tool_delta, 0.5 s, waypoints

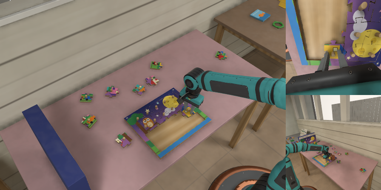R 241 1069 831, 0 100 0, -80 0 60, 26. Camera 1099, 0 76 66, 100 0 0

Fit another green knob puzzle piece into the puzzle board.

R499553459500500500500
